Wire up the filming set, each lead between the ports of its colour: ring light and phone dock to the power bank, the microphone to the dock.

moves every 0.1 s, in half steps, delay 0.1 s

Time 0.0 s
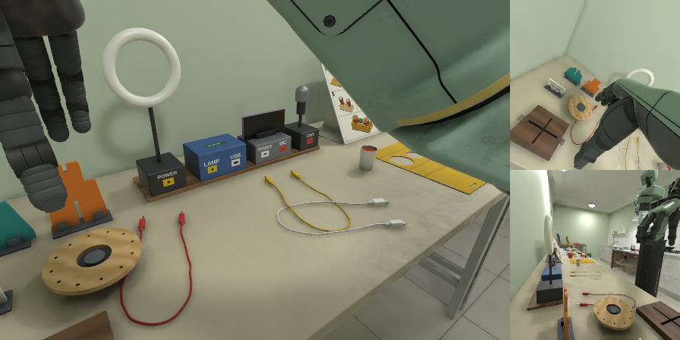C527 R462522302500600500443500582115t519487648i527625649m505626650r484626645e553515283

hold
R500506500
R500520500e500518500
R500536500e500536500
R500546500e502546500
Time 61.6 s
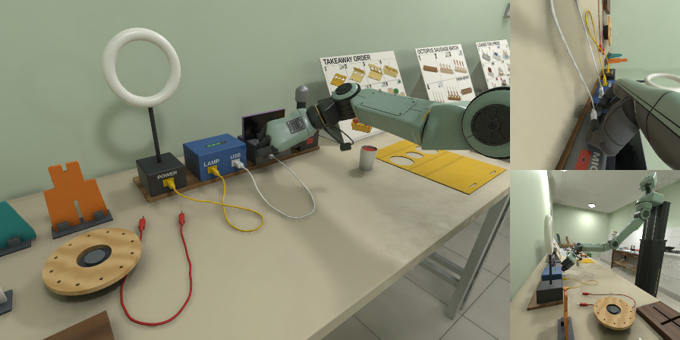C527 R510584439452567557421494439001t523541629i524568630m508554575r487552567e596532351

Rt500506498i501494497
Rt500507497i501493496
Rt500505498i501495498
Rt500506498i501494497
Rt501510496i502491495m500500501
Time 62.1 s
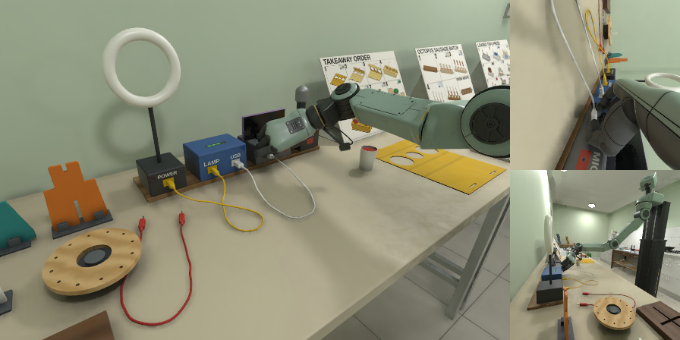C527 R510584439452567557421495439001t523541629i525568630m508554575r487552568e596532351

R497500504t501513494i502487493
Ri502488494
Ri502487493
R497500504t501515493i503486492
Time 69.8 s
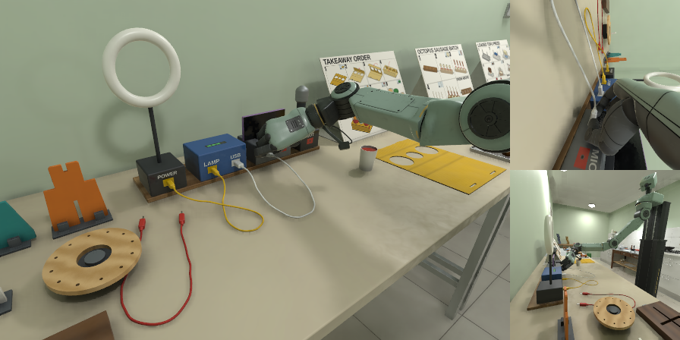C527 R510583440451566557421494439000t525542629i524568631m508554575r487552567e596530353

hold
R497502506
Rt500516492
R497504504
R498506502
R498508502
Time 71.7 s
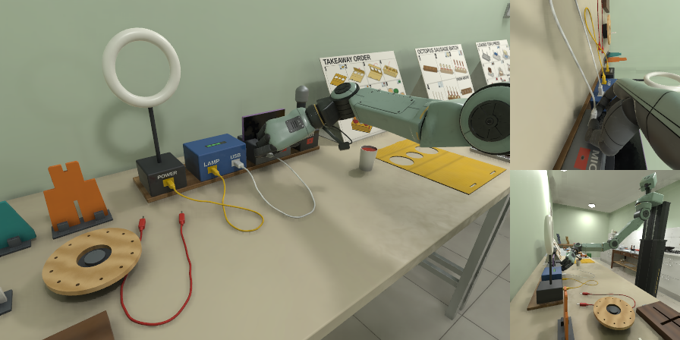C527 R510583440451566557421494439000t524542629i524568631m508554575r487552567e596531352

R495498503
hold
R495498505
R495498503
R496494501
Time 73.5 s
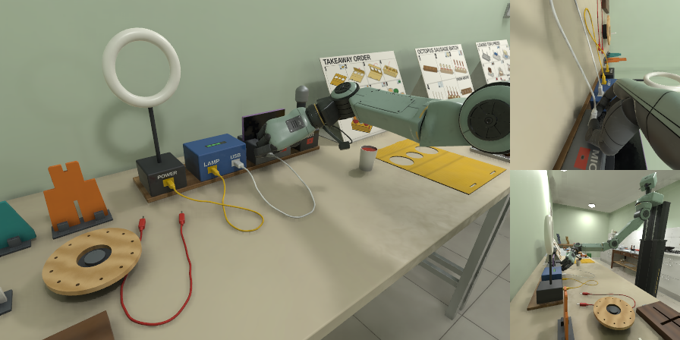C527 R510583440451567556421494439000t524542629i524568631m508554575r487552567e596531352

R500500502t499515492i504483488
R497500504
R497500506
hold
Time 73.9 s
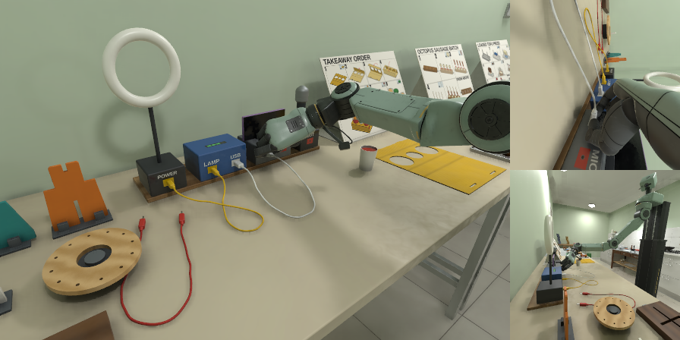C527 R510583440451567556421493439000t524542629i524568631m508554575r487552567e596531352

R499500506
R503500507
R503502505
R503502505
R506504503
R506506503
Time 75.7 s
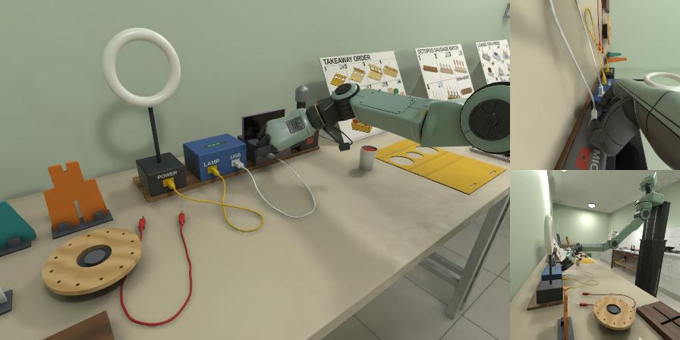C527 R510584440451566557421493439000t522542628i524569631m508554575r487552567e596531352

R498506500
R498504502
R497504504
hold
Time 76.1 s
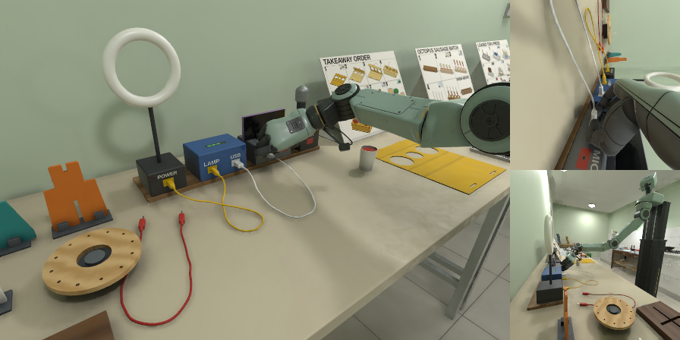C527 R510584440451566557421493439000t522542628i524568631m508554575r487552567e596531352

R495504505
R496504501
R494502499
R492504497
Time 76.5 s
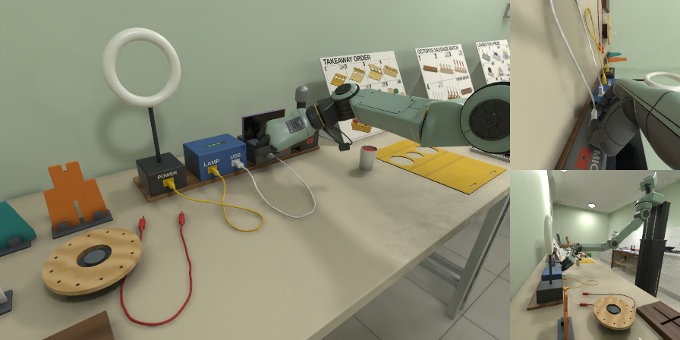C527 R510584440451566557421493439000t522542628i524568630m508554575r487552567e596531352

R491502494
R497500495
R498500500
R498500502
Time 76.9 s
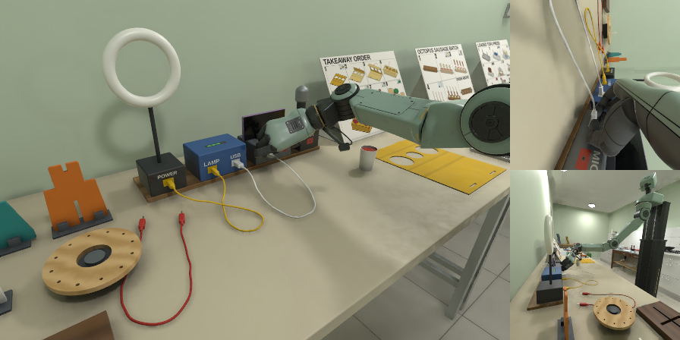C527 R510584440451566557421493439001t522541628i525568630m508554575r487552567e596531352

R495500503
R495500503
hold
R494498499
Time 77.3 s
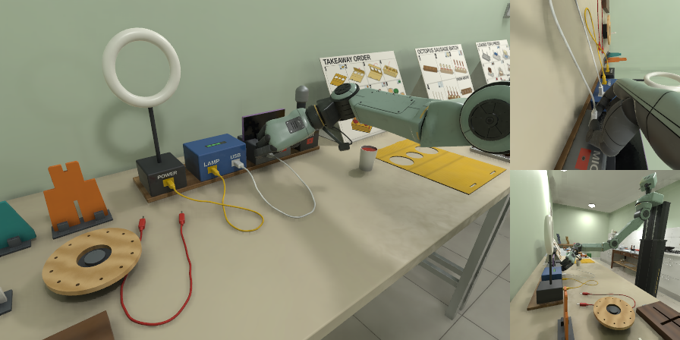C527 R510584440451566557421493439001t523541628i525568630m508554575r487552567e596531352

R494496499
R492494497
R495492495
R498496498
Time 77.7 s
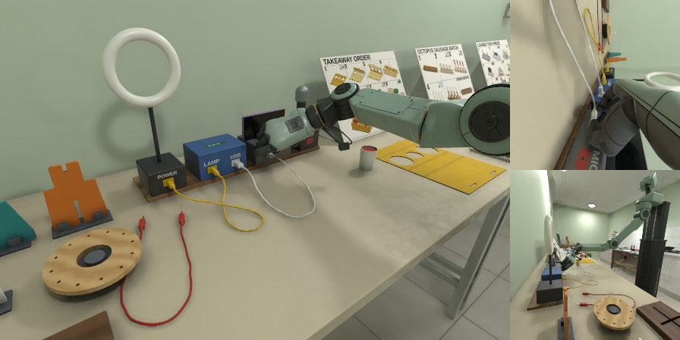C527 R509584440451566557421494439001t523541629i525567630m508554575r487552567e596531352

R498500502
hold
R497500504
hold
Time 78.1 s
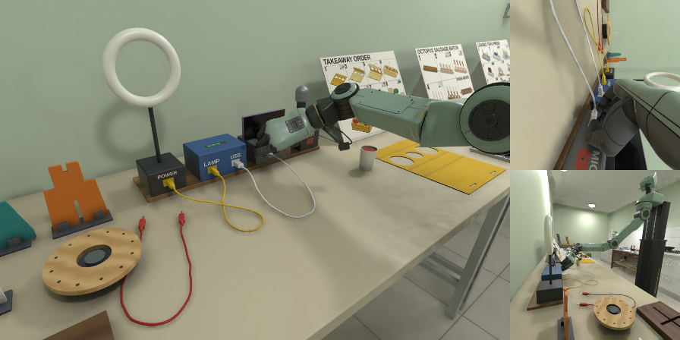C527 R509584440451566556421493439001t523541628i525568630m508554575r487552567e596531352

R495498503
R496496501
R496494499
R498494502
R497498504
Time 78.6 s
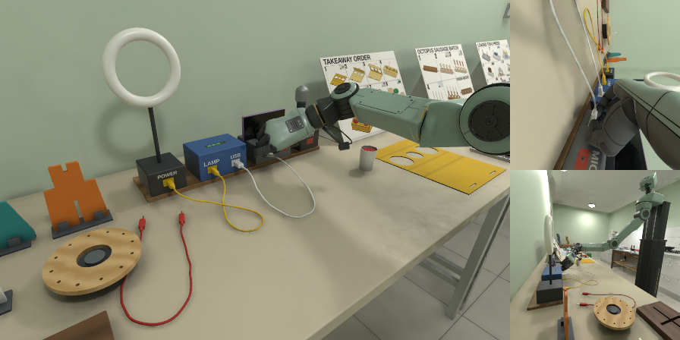C527 R509583440451567557421494439001t523541629i525568630m508554575r487552567e596531352

hold
hold
R497500504508500501500
R498500502514502504500
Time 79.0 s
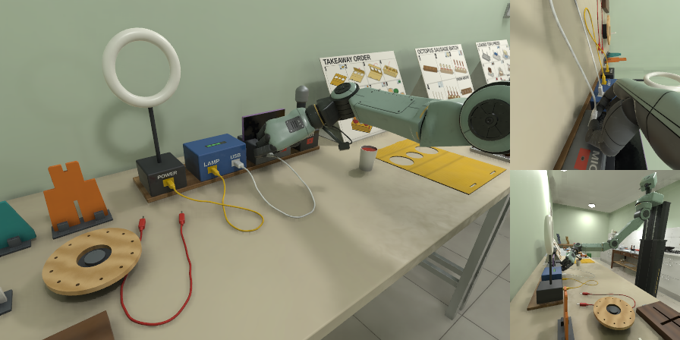C527 R509584440451567556421493439001t523541628i525568630m508554575r487552567e596531352

R498500502517504509500
R498502502519504509500
R498502502519502509500
R500502502517502507500
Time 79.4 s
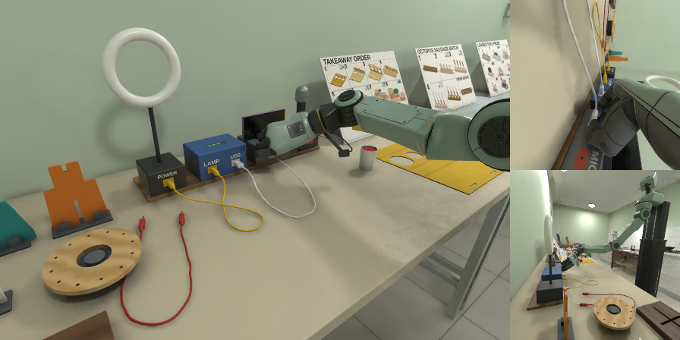C527 R509584440449557565420496441001t523541628i525568630m508554575r487552567e598536347

hold
hold
hold
hold
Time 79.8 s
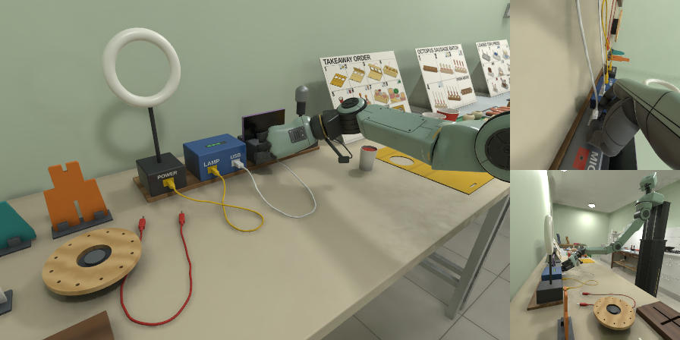C527 R509584440448551569419498441000t522541628i525568630m508554575r487552567e599538344

hold
R497500504497500506500
R497502504494500509500
R497502506
R494502509500500502500
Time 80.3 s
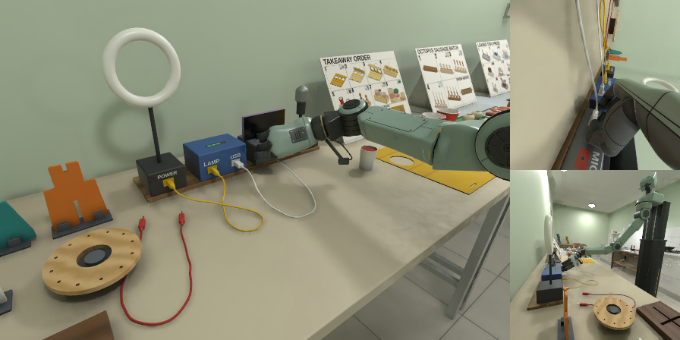C527 R509584440446550568419494441001t522541628i525568630m508554575r487552567e599538345

R492502511
R492502513t500515495i504483489
hold
R490502515t502517493i503485492
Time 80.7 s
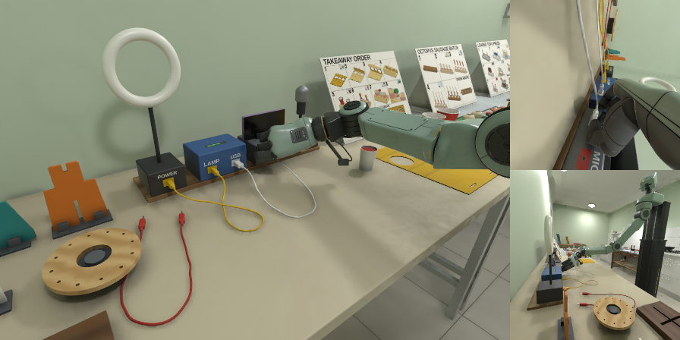C527 R509584440446550568419493441000t522541628i525568630m508554575r487552567e599537346

hold
hold
R490502513
hold
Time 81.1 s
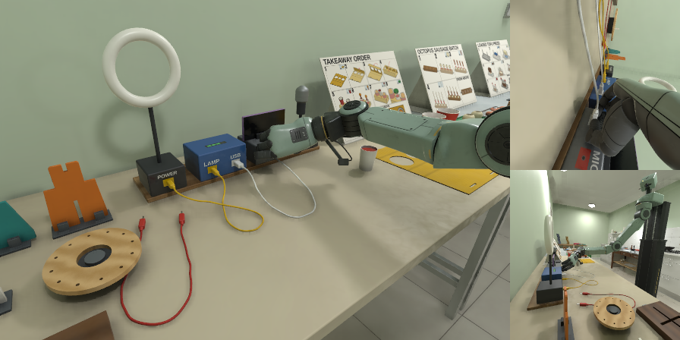C527 R509583440446550568419493441000t523542627i525568630m508554575r487552567e599537346

hold
R490504513497500504500
R490504513495500507500
R490506513
hold
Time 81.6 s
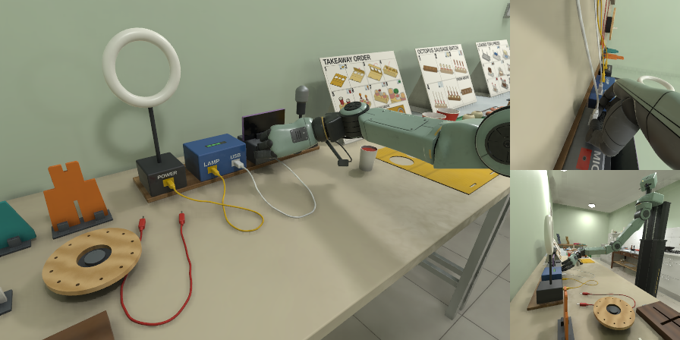C527 R509583440445550568419490442000t523542627i525568630m508554575r487552567e599537346

hold
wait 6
R492504509
R495502507
R497500504
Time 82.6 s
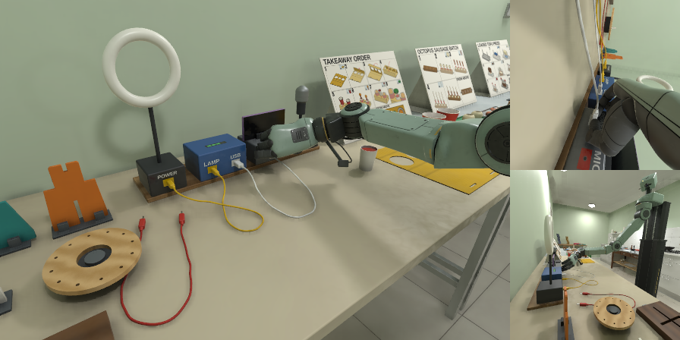C527 R509583440445549567419489442000t523542627i525568630m508554575r487552567e599537346

R500500502
R500500500
R500500500
R500500500
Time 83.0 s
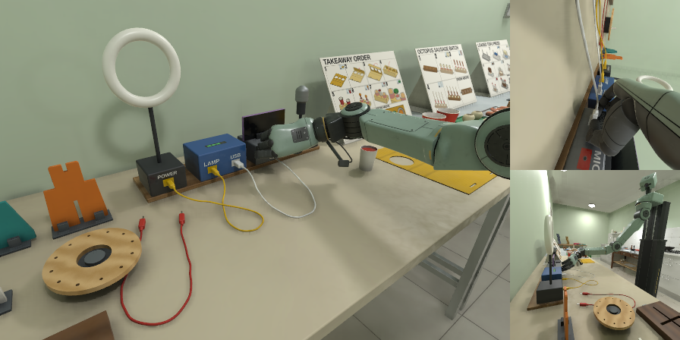C527 R510583440445550567419489442000t523542628i525568631m508554575r487552567e600538345

hold
hold
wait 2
R503500496t501513494i502487493
R503500494t501508496i501491495
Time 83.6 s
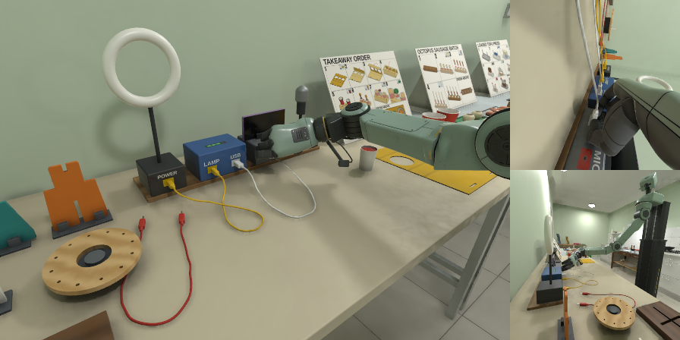C527 R510583440445550567420489442000t522542628i525568631m508554575r487552567e600538346

Ri501492495
R503500496t502510495i502490494
Rt501512494i502489493
Rt502513493i503487492
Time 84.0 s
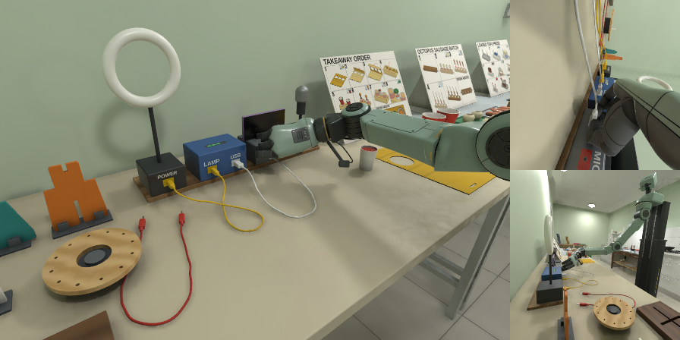C527 R510583440445549567420489442000t522542629i524568631m508554575r487552567e600538345

Rt502515492i503486491
Rt502516491i503484490
hold
hold
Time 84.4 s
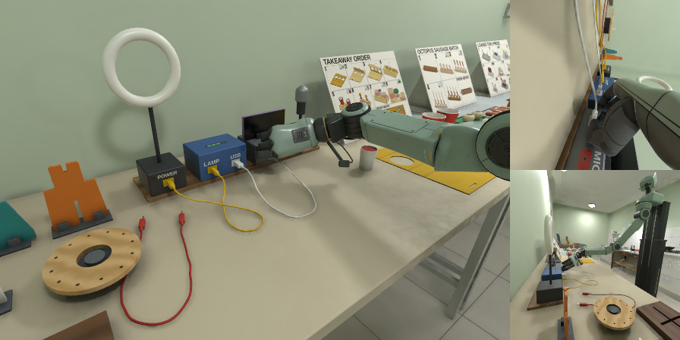C527 R510583440445549567420489442000t522542628i525568631m508554575r487552567e600538345

hold
R500500498t501513494i500488493
R500502500t501510495i499491494
R500502502503500496500t501507497i500493496
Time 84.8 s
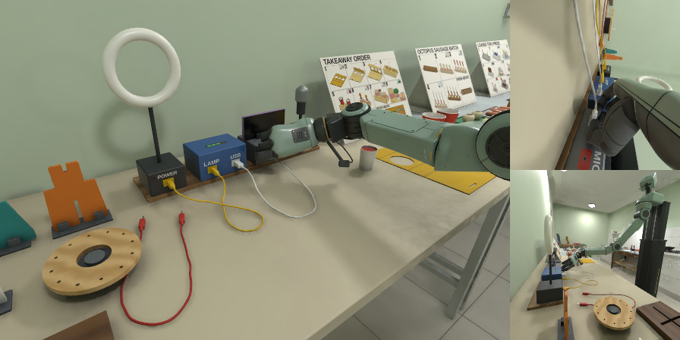C527 R510583440445550567420489442000t522542628i526568631m508554575r487552567e600538345

R499500504503500494500t501503499i501497498
R500500502503500496500t501502499i501498499m500499502r500499502
Rm500499504r500499504
R502502498i500497499m500499504r500499504
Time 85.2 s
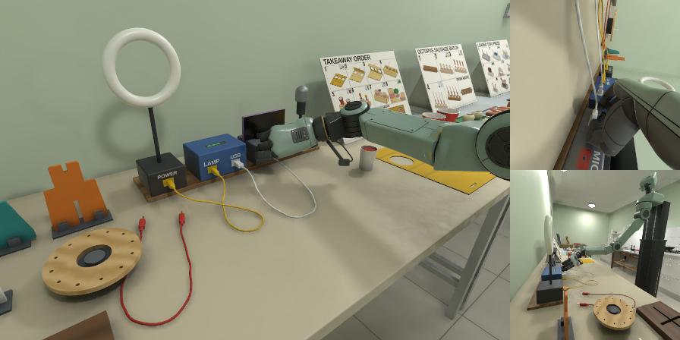C527 R510583440446550568419492441001t523541628i525569631m508554576r487552567e600538345

R503502496t500502499m500500504r500499503
R505500493r500499502
R508500491m500500502
R508500489
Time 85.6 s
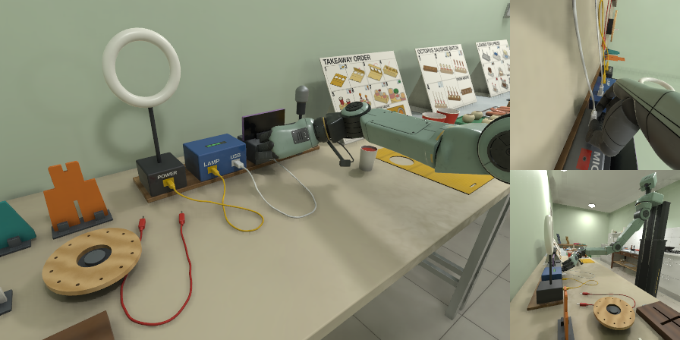C527 R510584439446550568419492441001t523541629i524569631m508553581r487550572e600539344

R506498491
R505500493
Rt500502499r500500501
hold
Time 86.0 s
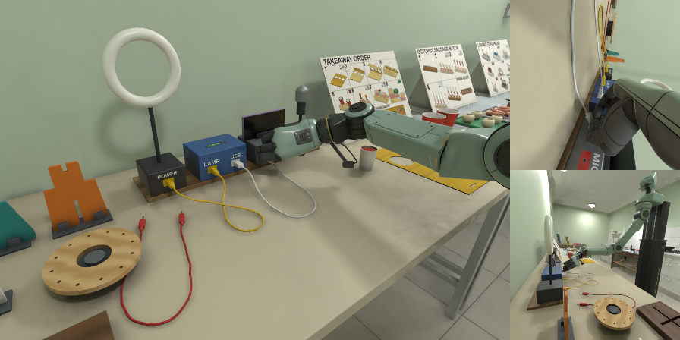C527 R512584437446550568419492441000t523542628i525568631m508553582r487550572e602541342

R500498500
hold
hold
hold
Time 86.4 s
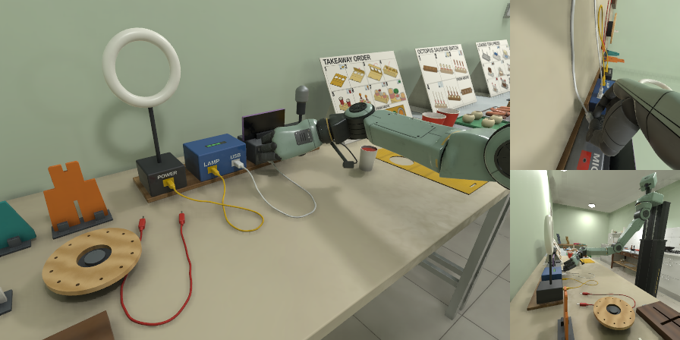C527 R512584437446550568419492441000t523542628i525568631m508553582r487550573e602541342

R505502493
R511504483498500498500
R516508476495500491500t500502500
R519512473492500487500i500499500
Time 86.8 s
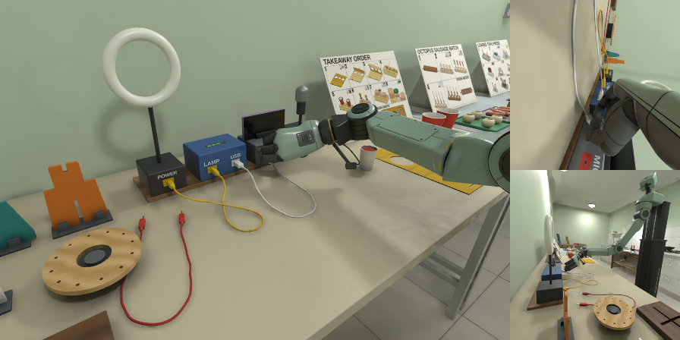C527 R513584435447551567419493441000t523543627i525566630m508553582r487550573e603542340

R519516471490500486500t500500501i500500501m500500508r500499507
R511512482493500491500t499503501i500496501
Rt500504501r500499505
Rt500504501
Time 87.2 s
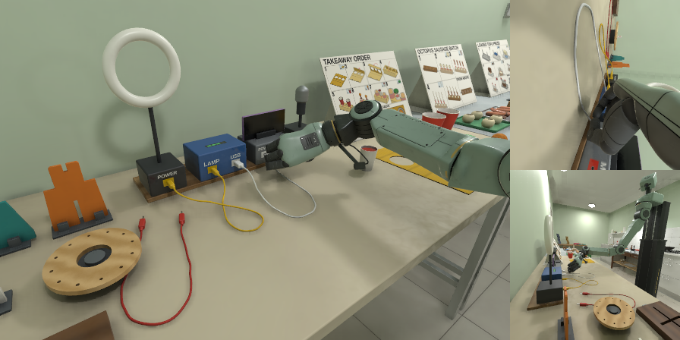C527 R517587430451559565419496442000t522545628i525564631m508553589r487549579e604545336

R500500500t500498500i499505500
Rt500494499i499509499
Rt500491499i499511499
Rt500491501i499509500
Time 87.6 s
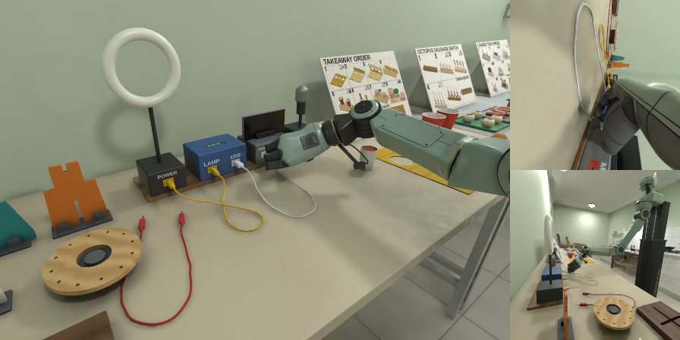C527 R517587430451559564419496442000t522543628i524570631m508553590r487548580e604545336

Rt500494500
Rt500497500
Ri500501500
hold
R498500502500502500500
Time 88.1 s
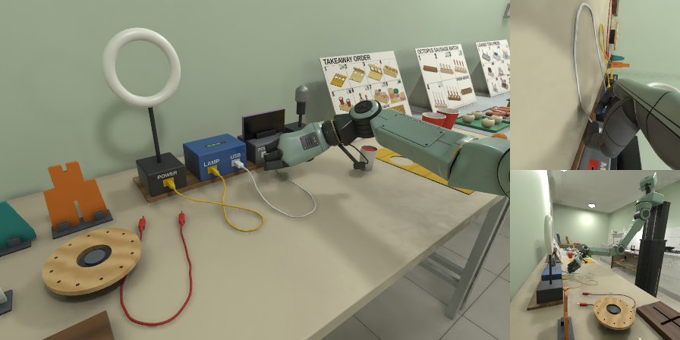C527 R517587430451559564419496442010t522536628i524577631m508553590r487548580e604545336

R491500507502508502500
R484502514504512503500
R481504517503516505500
R481502519503516505500
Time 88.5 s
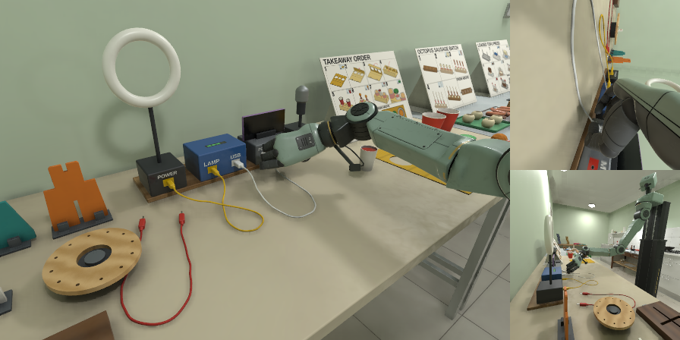C527 R514587432455557568415496447010t522536628i524577631m508553590r487548580e603545335

R485504520504514503500
R487504518504510503500
R490506515
R494504511
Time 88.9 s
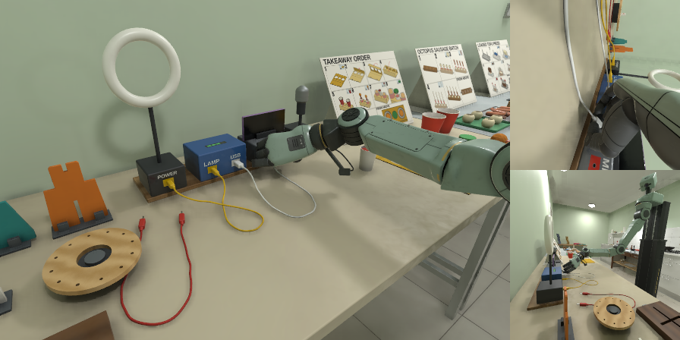C527 R511588436459555573411495455010t522536629i524577631m508553590r487548580e601544336

hold
hold
hold
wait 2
R504496499506490503500
